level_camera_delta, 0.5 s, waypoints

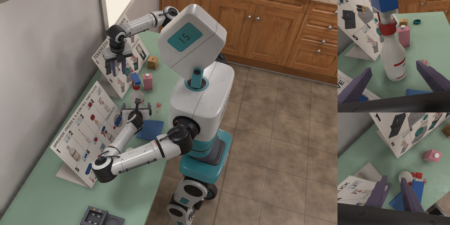R -215 1177 1247, -6 99 12, 92 1 39, 36. L -131 1353 1186, -5 52 86, 100 0 5, 116. Base. Camera 1457, 2 76 64, 100 -3 0

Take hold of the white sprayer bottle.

R500500500 L499520537500500500500 B500500500
